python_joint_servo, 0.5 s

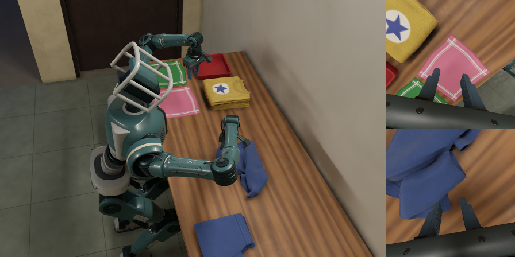R joints 113 38 -107 111 -76 79 107, 425 -127 98, 5 3 -100, -61 -79 -6, 33. L joints 118 66 -86 111 -68 113 -10, 368 308 231, 0 1 -100, -87 -50 -1, 38. Torso joints 254. Base. Camera -81 -1158 1384, 21 67 -71, 97 -26 5
right.servo_j([1.975, 0.662, -1.871, 1.929, -1.324, 1.373, 1.862])
right.gripper.move(0.033)
left.servo_j([2.056, 1.152, -1.505, 1.936, -1.189, 1.971, -0.179])
left.gripper.move(0.038)
torso.move(0.254)
base.move(0.000, 0.000, 0.000)

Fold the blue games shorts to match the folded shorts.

right.servo_j([1.906, 0.565, -1.923, 1.939, -1.401, 1.261, 2.077])
left.servo_j([2.053, 1.154, -1.507, 1.940, -1.191, 1.967, -0.179])
torso.move(0.256)
